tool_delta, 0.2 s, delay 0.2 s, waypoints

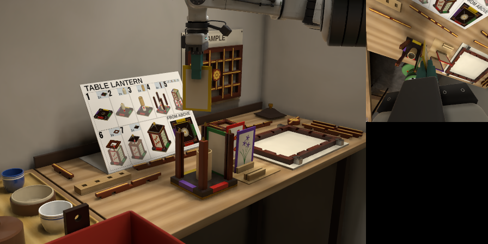R 42 199 1206, 0 100 0, 25 0 97, 6. Base. Camera 511, 0 28 96, 100 0 0

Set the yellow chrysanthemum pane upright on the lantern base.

R497449500500500419494 B500500500
